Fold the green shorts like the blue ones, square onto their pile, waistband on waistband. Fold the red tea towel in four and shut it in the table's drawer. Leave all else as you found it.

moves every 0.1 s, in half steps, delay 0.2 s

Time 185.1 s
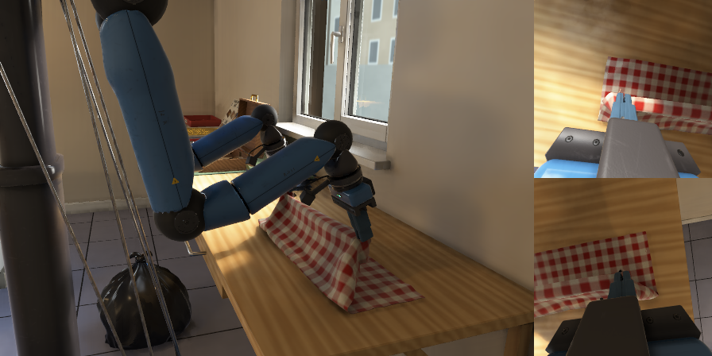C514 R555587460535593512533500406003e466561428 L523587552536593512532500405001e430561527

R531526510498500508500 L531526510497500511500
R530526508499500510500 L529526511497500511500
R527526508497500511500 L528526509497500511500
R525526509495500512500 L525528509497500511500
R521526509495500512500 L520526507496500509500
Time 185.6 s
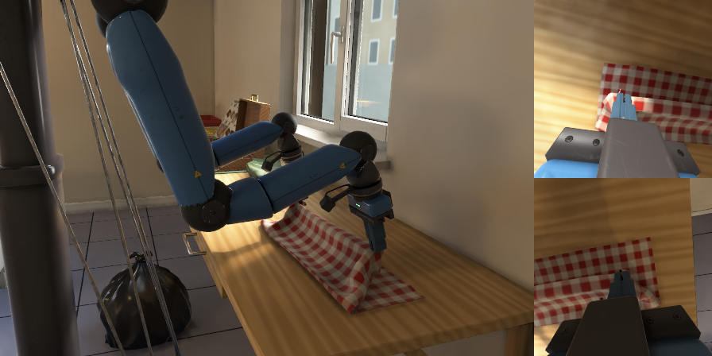C514 R564595463526596509533500406003e477557431 L531595555526596509532500405001e442557530

R517524506496500509500 L517524506498500508500
R512518505497500506500 L512518505498500508500
R508512502498500505500 L508512502498500505500
R503506501 L504506503499500503500
R500502500
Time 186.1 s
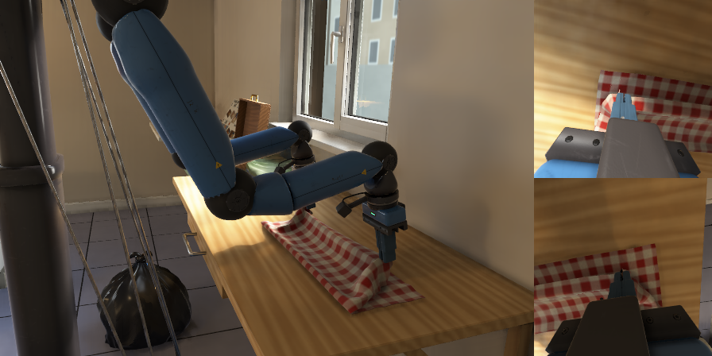C514 R569601465518598506533499406003e484554434 L536601557518598506532500405001e449554532

hold
hold
hold
hold
R500498500495502498500
R500498500489502497500
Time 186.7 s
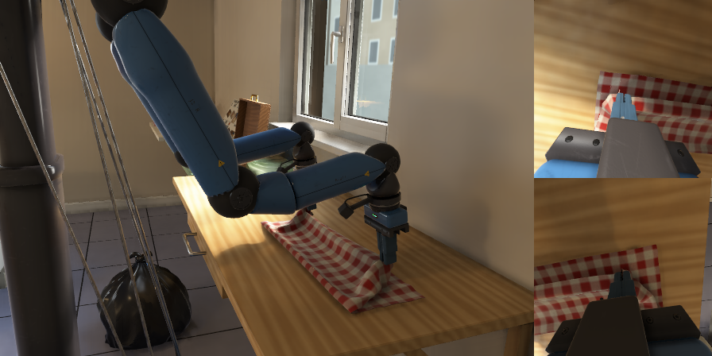C514 R569602465517598506533500406003e485553434 L537602557517598506532500405001e450553533

R498498501483504494500
R496498500479504491500
R496496500475504491500
R497496499470506492500
R498496501469506490500
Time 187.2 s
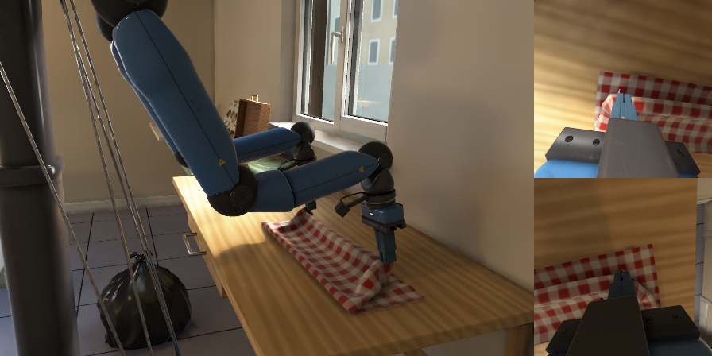C514 R569602465521598494530487405003e484553437 L537602557517598506532500405001e450553533

R498496501468506488500
R498496501468506488500
R498496501469506490500
R498496501469506490500
R497496499469506490500
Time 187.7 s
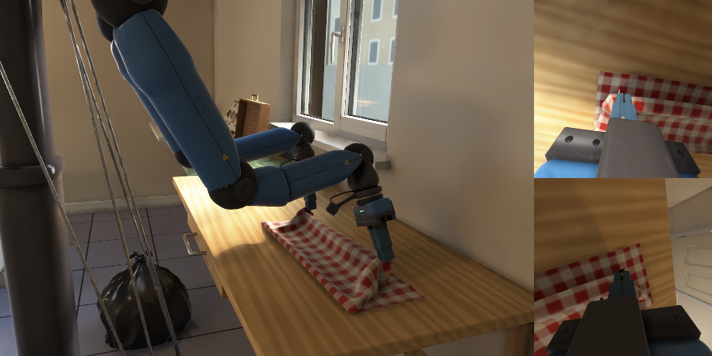C514 R569601465529589465522458412003e484552444 L537602557517598506532500405001e450553533

R498496501469506490500
R498498501469506490500
R499498503468506488500
R498498501471506489500
R498496501475504491500
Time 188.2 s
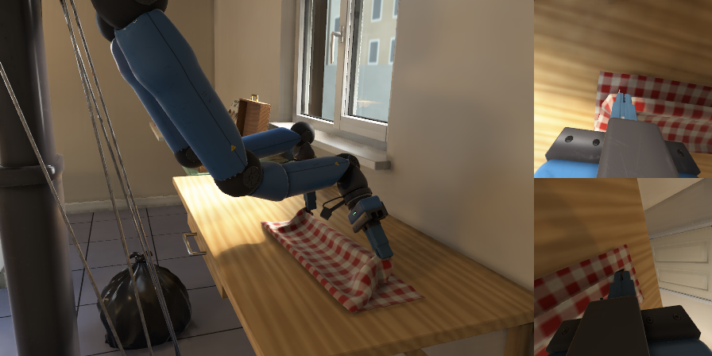C514 R568600465534571439512432428003e486548452 L537602557517598506532500405001e450553533

R498498501477504492500
R498500501483504494500
R498500501486502496500
R500498500
hold
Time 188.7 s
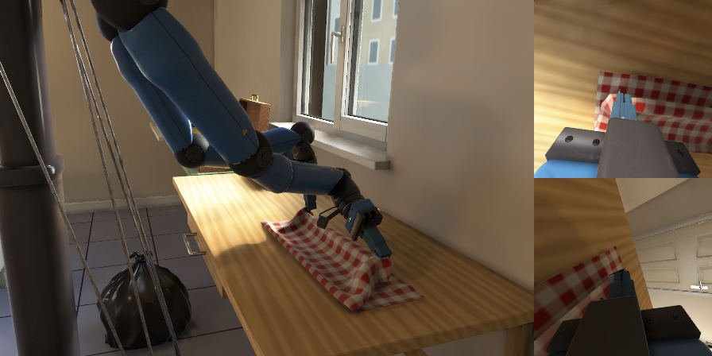C514 R568600466536552423503416445003e491540461 L537602557517598506532500405001e450553533

R499500498500500500500
hold
hold
hold
R503504501504500503500 L502502499
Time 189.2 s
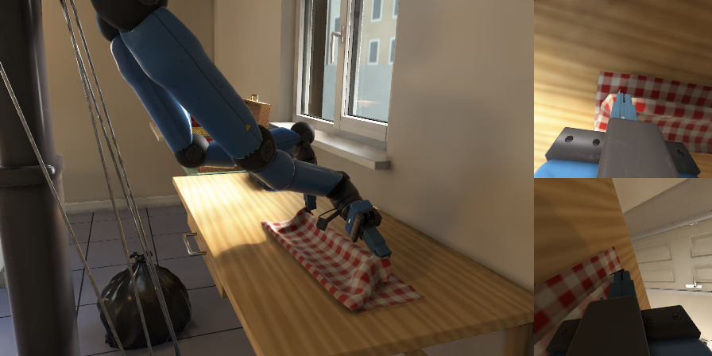C514 R568600466537549421502415448003e493538463 L537602557517598506532500405001e450553533

R506510503507498505500 L503506501499500503500
R507514505512498509500 L504510503498500505500
R507518505516498512500 L505510502498500505500
R510520506521496513500 L507512501498500505500
R509520509524496514500 L508514502498500505500
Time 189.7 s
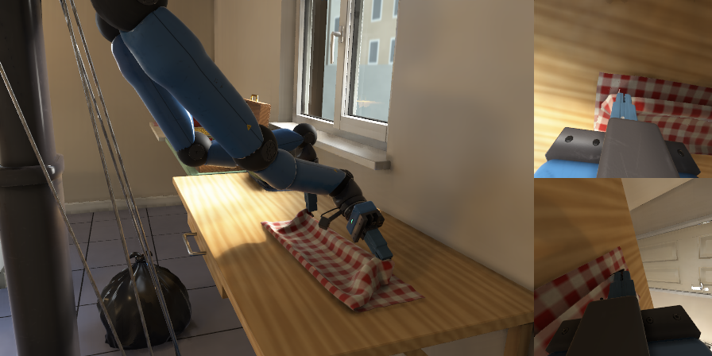C514 R569602467535556425507419442003e493538462 L537604557514599505532500405001e452553533

R506516510524496514500 L506514503498500505500
R505516513527498515500 L506514503498500505500
R503516514527498515500 L508512502498500505500
R502514515527496515500 L505514502498500505500
R502512515527496515500 L505514502497500504500
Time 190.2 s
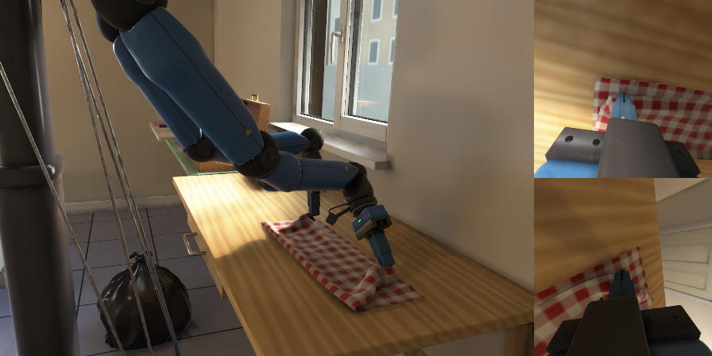C514 R571608470527578443520438424003e494541457 L540608558508600503532500405001e458549535

R502510515528498514500 L505512502497500504500
R501512513528498514500 L506510503497500504500
R500512512528498514500 L505510502499500503500
R501510511528500514500 L504508500499500503500
R501510511528500514500 L504506500499500503500
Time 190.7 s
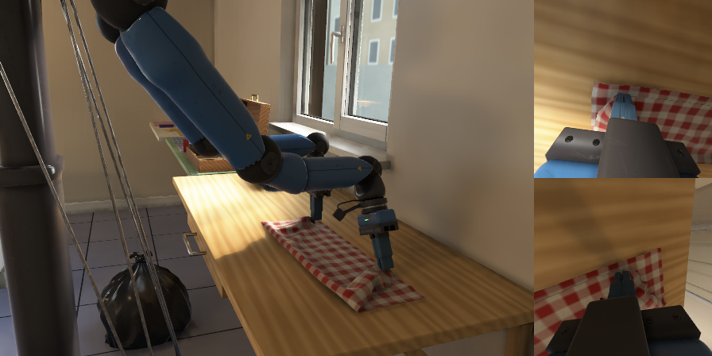C514 R571611474517592464528460413003e495542453 L541612559505600501532500405001e461546536

R501508513527500512500 L504508503499500503500
R500508512527500512500 L504510503499500503500
R500506509525498511500 L503508501499500503500
R499506507519498510500 L503506501
R500504504516500507500 L503506501499500503500
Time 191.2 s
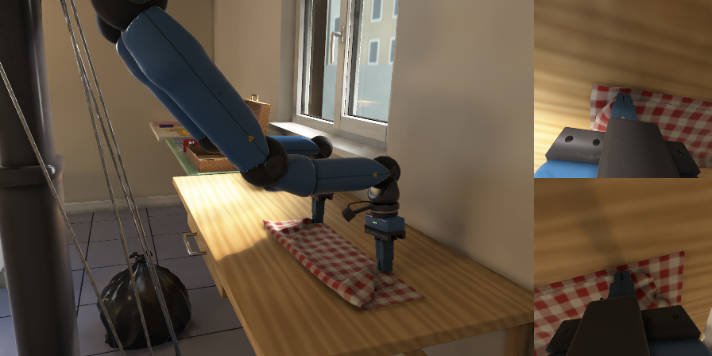C514 R572614477505600491532490406003e499542447 L543614559501600500532500405001e465543537

R500502504512500505500
hold
hold
hold
R501502497500500500510 L498504501500500500512
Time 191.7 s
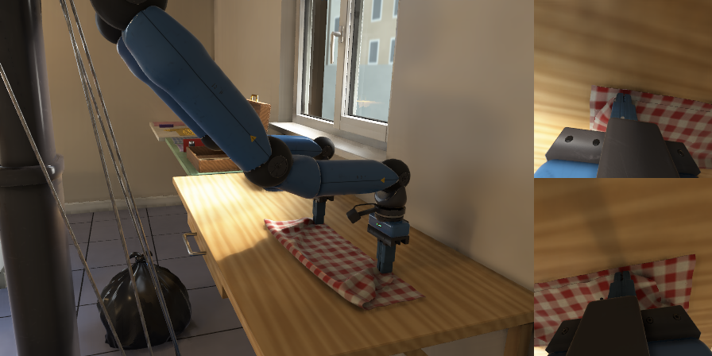C514 R572614478501600500533499405003e500542445 L543615559500600500532500405001e467542538

R502504492 L499504503
R503504489 L500504504
R504502491500500500516 L498504505
R504502491 L498504505
R504502491500500500506 L498506505500500500504
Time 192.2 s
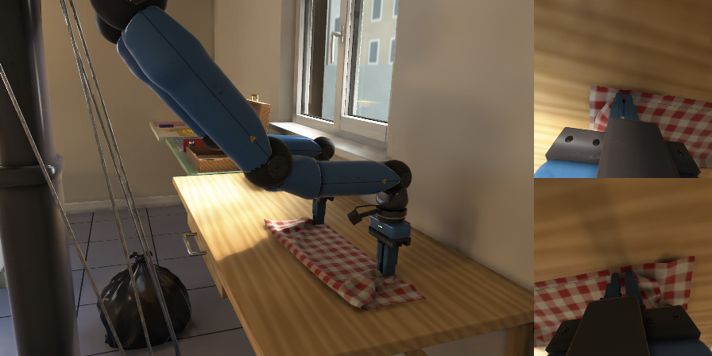C514 R572615476501600500533500405018e500542445 L543615559500600500532500405012e467542538

R504502491 L498504505
R504502491500500500506 L496504505500500500505
R504500491 L496506505
R504500491500500500507 L497504506500500500505
R504500491
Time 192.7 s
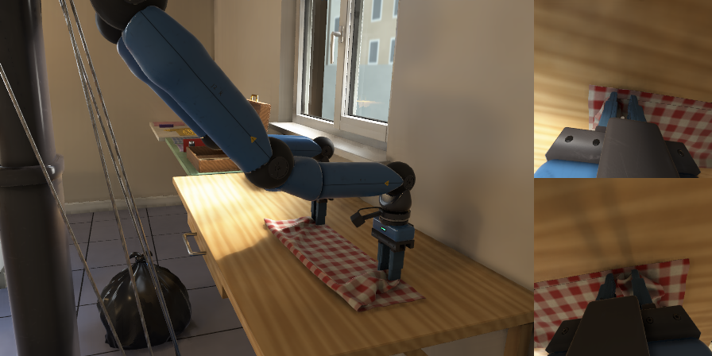C514 R573615474501600500533500405031e501542443 L543615560500600500532500405022e467542539

R504500491500500500506 L497506504500500500504
R504500491 L498504505
R505500493500500500506 L497504506500500500505
R505500493 L497506506
R504500491498500501506 L496504505500500500505
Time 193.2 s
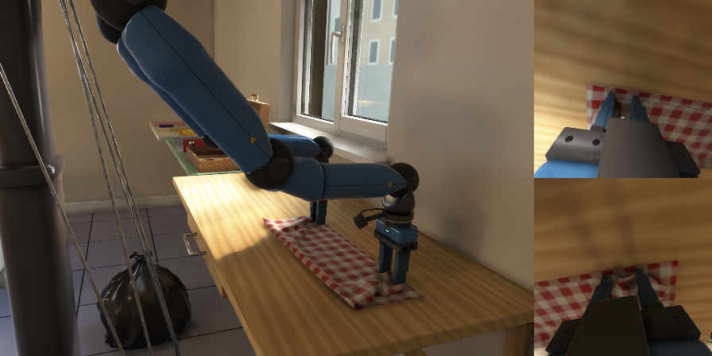C514 R574615471501600500533500405049e501542442 L543615562501600500532500405035e467542539

R504500491 L496504505
R504500491500500500500 L497506506
hold
L497504502
R500494500 L498498501
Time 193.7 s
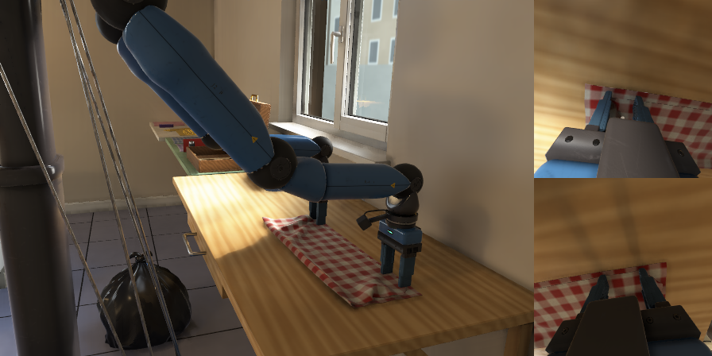C514 R575615469500600500533500405055e502541441 L543615563501600500532500405039e467542539

R500484500 L498488501
R501472502 L498474501
R498464501 L498464501
R495456498 L497454499
R494450497 L494450497
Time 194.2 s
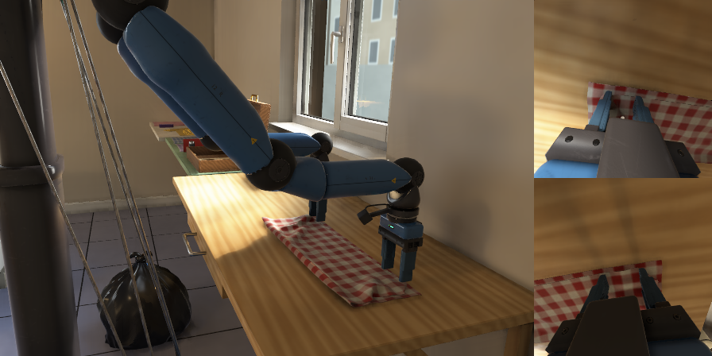C514 R575610469500600500533500405056e501542441 L542610563501600500532500405040e466543539

R492452498 L491454496
R490462499 L489462497
R493480499 L495478498
R497494499 L497494499
L500500500
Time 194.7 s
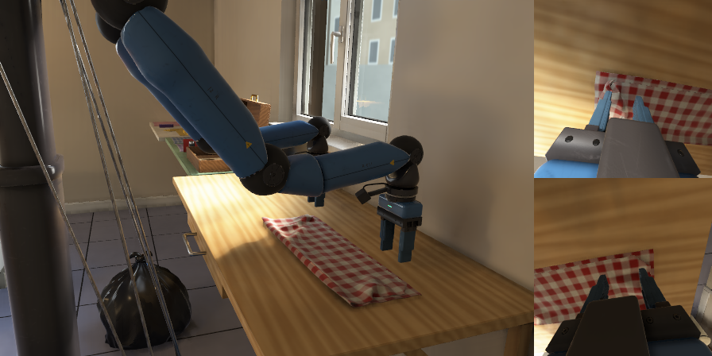C514 R573599468501600500533500405056e499544440 L540599562501600500532500405040e464544538

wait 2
R500498500
hold
R502498499
hold
R500498500
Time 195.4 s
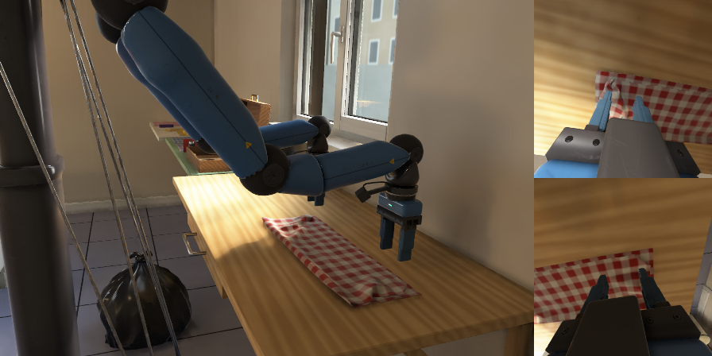C514 R573599468500600500533500405056e499544440 L540599562501600500532500405040e464544538

hold
hold
R493500508 L497496504500506500500
R486500517500500500503 L494492510502510499500
R480500525 L492490514503514496500
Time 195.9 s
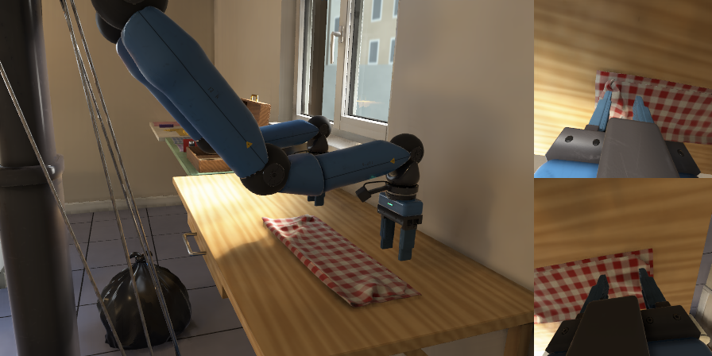C514 R574599468500600500533500405056e499544440 L540599562501600500532500405040e464544538

R475500530500500500505 L490488515504518495500
R471500534 L487486519504522495500
R467500539 L487484521506526494500
R465500545 L483484523507530492500
R464500546500500500505 L481486524507532492500
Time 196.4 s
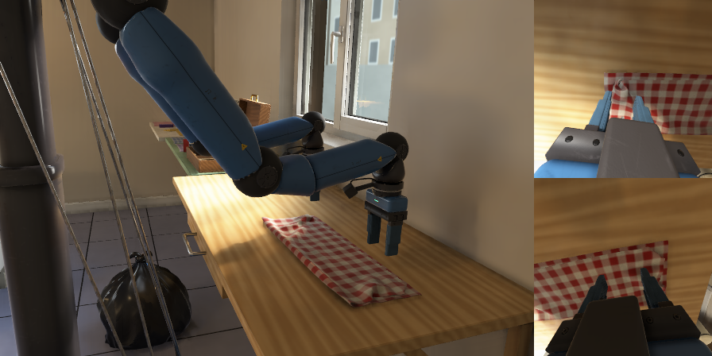C514 R567599476500600500533500405061e495546442 L538596567505600503515502401040e461546539

R464500546 L481486524505532493500
R464500546500500500503 L481486524506532494500
R463502544 L480488522508532493500
R464502543 L482492521507532492497
R467502539 L481494520507532492500
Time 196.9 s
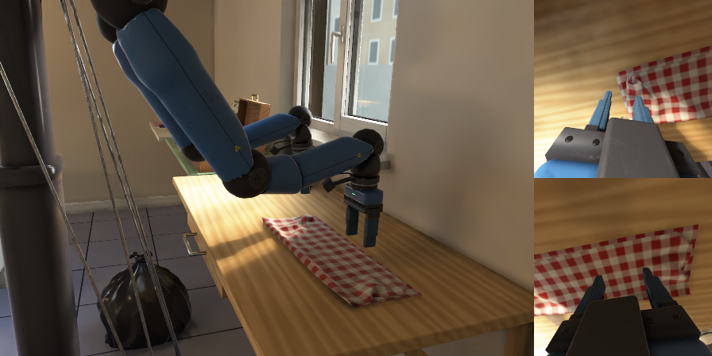C514 R557599489501600499533499405069e490548447 L533592573513599506485508401040e454550540

R468502536501500502503 L480496518508532493500
R473504529 L479498521509530492500
R480506522 L479498521512530493500
R483512519 L476500518514530492500
R483516519 L477500515514530492500
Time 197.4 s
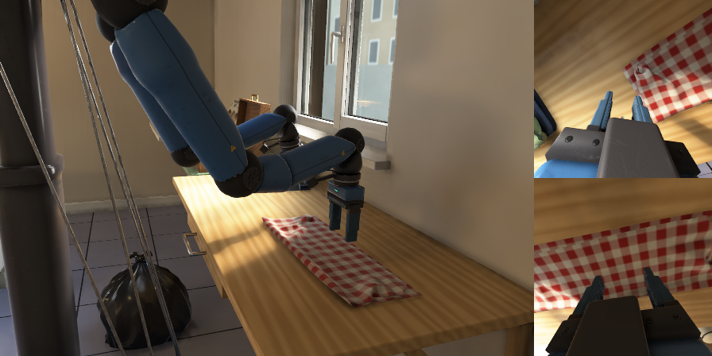C514 R549600499500600500532500405072e486549450 L528591579523597509457518411037e446554539

R483518519 L477500515514530492500
R483518519500500500503 L477498515514530492500
R485520518 L476500514512528493500
R488520516 L477500513510524494500
R489518513 L480500509509522495500
